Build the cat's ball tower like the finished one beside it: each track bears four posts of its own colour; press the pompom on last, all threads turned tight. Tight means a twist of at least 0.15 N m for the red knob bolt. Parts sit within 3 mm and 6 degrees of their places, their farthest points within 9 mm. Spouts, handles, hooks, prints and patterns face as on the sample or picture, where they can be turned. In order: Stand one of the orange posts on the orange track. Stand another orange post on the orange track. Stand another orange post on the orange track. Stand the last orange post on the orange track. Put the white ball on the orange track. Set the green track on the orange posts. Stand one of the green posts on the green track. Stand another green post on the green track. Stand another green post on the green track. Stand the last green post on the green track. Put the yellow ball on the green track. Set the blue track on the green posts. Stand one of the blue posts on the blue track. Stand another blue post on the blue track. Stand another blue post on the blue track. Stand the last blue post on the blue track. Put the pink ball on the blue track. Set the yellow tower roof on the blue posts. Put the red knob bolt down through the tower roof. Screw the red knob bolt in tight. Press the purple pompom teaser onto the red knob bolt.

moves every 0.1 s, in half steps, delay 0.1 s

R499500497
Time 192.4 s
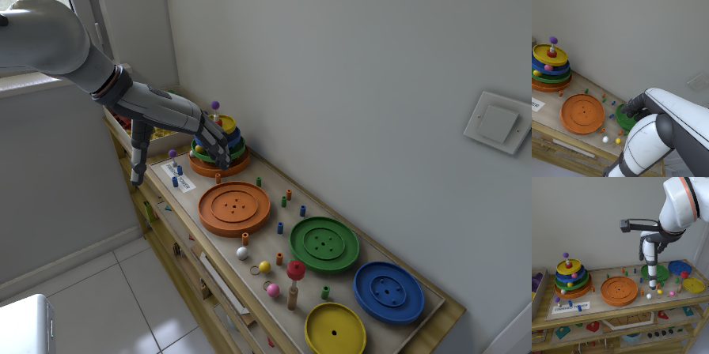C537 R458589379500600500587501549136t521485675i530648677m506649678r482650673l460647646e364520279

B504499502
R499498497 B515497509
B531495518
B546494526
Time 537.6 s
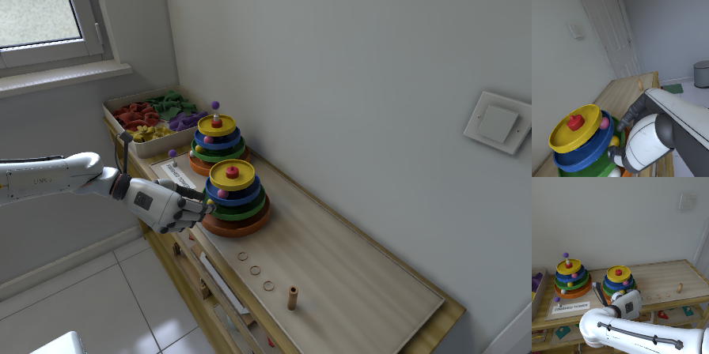C537 R463638407563556553565500424019t521538677i522595679m509562605r486557593l470556584e387560304

R511508508
R509506505
R507504504
R504502500
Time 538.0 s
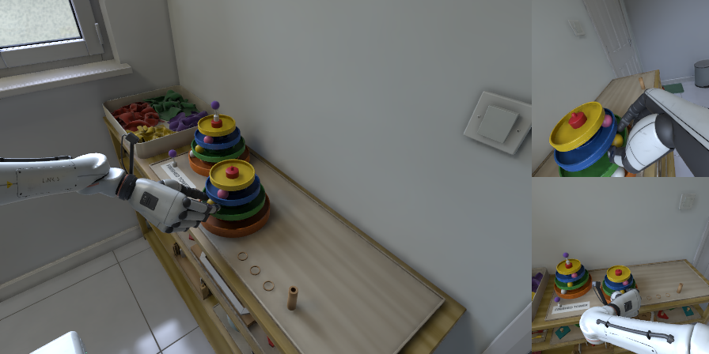C537 R465640408563556553565500424019t521538677i522595679m509562605r486557593l470556584e387561307

R501500498
hold
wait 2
Rt500503500i500496500
Rt500505500i500494500
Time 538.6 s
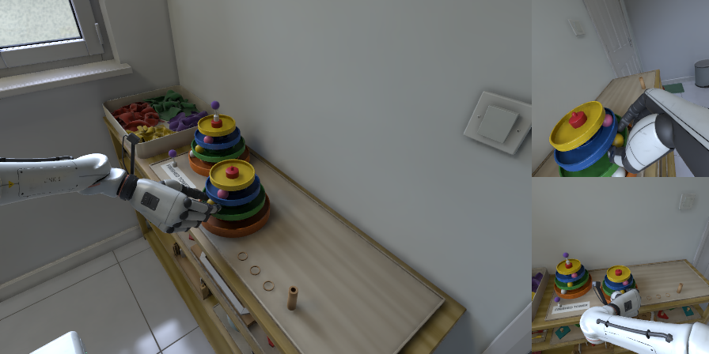C537 R465640408563556553565500424018t521539677i522594679m509562605r486557593l470556584e387561307

Rt500505500i500493500
Rt500504500i500493500
Rt500504500i501493500
Rt500503499i500496498
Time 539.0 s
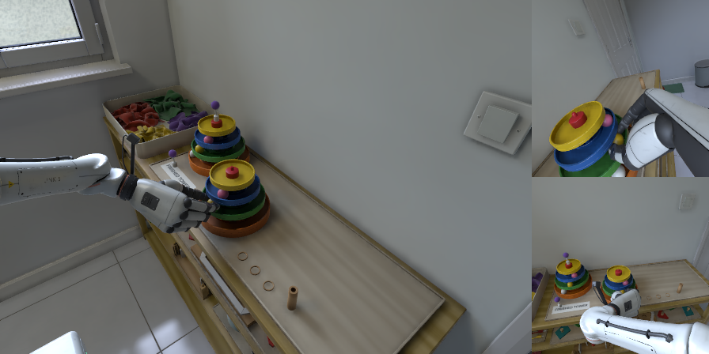C537 R465640408563556553565500424011t521543677i522587679m509562605r486557593l470556584e387561307

Rt501507498i501493497m500500497r500500497l500500497
Rt501509497i501491497m500499495r500500496l501500496
Ri501492498m500500495r500500496l501501496
Rt500510498i501491498m500500495r500500496l501501496
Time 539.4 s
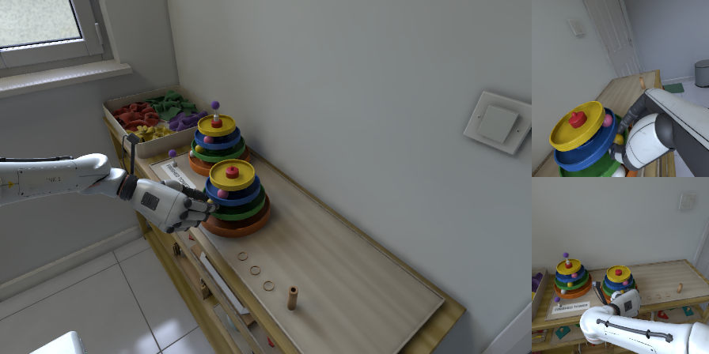C537 R465640408563556553565500424009t521543676i522586678m509562601r486557590l470556580e387561307

Rm500500496r500500496
Rm500500496r500501496l500501497
Rt501510497i502490497m500500496r499501496l500501497
Rt501509497i502491497m500500496r499501496l500501497
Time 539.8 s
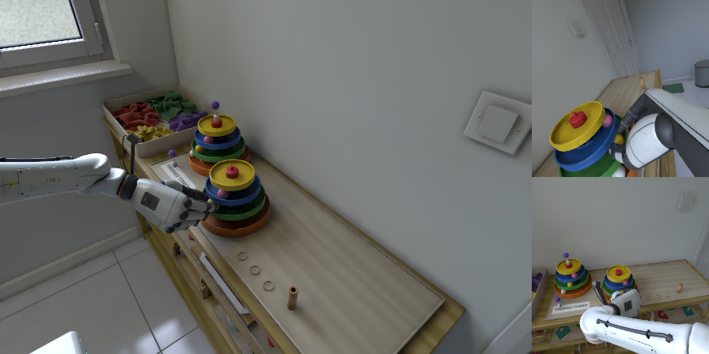C537 R465640408563556553565500424009t521544677i522586678m509563596r486558584l470558576e387561307

R500498500t501507498i501493498m500500496r499501496l500501497
R497498501t500506499i500495499m500501496r500502498l500501498
R497498501t500505499m500501498
R497498501t500504499i500496499m500500501r500501501l501499502
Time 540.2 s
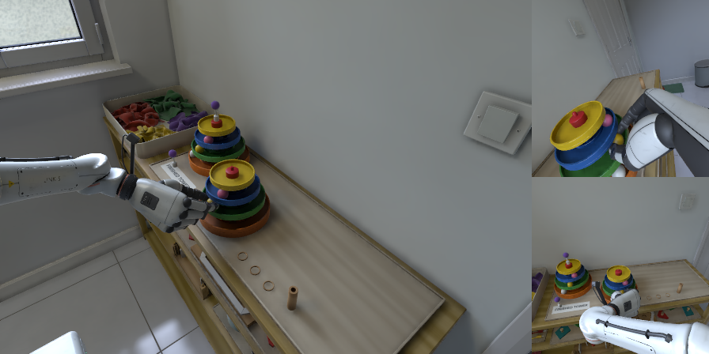C537 R464640409563556553564500424011t521543677i522587679m510564591r486559581l469559573e387561307

Rt501504499m500499503r500500503l501499503
Rm499499504l501499503
Ri501496499m499499504r500499503l501499503
Rt500503499m500500503
